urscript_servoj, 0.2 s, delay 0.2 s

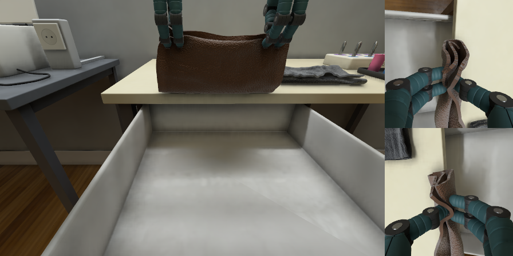R joints 99 59 -51 107 79 -101 -113, 540 -150 918, 22 -1 -97, -97 0 -22, 0, tips 0 -7 141, 12 8 144, -12 8 144. L joints 110 44 -61 99 -100 98 76, 538 35 918, 21 -2 -98, 98 0 22, 1, tips 0 9 142, 12 -10 144, -12 -9 144. Torso joints 379. Base. Head 0 30. Camera 185 0 927, 87 0 -50, 0 -100 0
servoj([1.7270, 1.0272, -0.8828, 1.8731, 1.3759, -1.7715, -1.9692]) # right
rq_move(255) # right
set_thumb([0.000, -0.007, 0.141]) # right
set_index([0.012, 0.008, 0.144]) # right
set_middle([-0.012, 0.008, 0.144]) # right
servoj([1.9195, 0.7737, -1.0671, 1.7206, -1.7485, 1.7067, 1.3285]) # left
rq_move(252) # left
set_thumb([0.000, 0.009, 0.142]) # left
set_index([0.012, -0.010, 0.144]) # left
set_middle([-0.012, -0.009, 0.144]) # left
set_torso([0.379])
set_base([0.000, 0.000, 0.0000])
set_head([-0.0002, 0.5224])

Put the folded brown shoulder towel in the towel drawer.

servoj([1.6697, 1.1219, -0.8470, 1.9905, 1.4095, -1.7628, -1.9480]) # right
set_thumb([0.000, 0.024, 0.118]) # right
set_index([0.012, -0.019, 0.128]) # right
set_middle([-0.012, -0.019, 0.128]) # right
servoj([1.9298, 0.7192, -1.0763, 1.7667, -1.7514, 1.7224, 1.4267]) # left
rq_move(255) # left
set_thumb([0.000, -0.024, 0.118]) # left
set_index([0.012, 0.018, 0.128]) # left
set_middle([-0.012, 0.017, 0.129]) # left
set_base([0.000, 0.000, 0.0001])
set_head([0.0015, 0.5210])
